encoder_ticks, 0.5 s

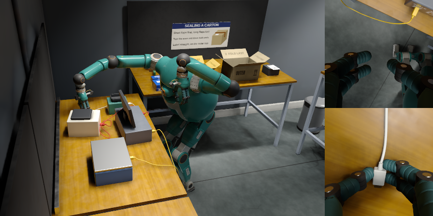R joints 115 51 -89 50 106 -84 -75, 667 -248 16, -5 4 -100, -13 99 4, 11, tips 0 -14 144, 12 12 146, -12 14 146. L joints 140 108 -73 115 -58 115 -44, 357 364 279, 1 1 -100, 0 -100 -1, 22, tips 0 21 145, 12 -19 146, -12 -19 147. Torso joints 362. Base. Camera 1342 1477 1050, -54 -69 -48, -80 60 4
3360,2628,1031,2615,3256,1091,1193,11,0,-14,144,12,12,146,-12,14,146,3642,3276,1222,3362,1387,3359,1542,22,0,21,145,12,-19,146,-12,-19,147,362,0,0,2048

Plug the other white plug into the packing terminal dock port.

3394,2684,1044,2713,3250,1058,1246,0,0,-4,141,12,6,143,-12,5,143,3643,3276,1223,3363,1388,3360,1544,22,0,20,145,12,-19,146,-12,-19,147,362,0,0,2048
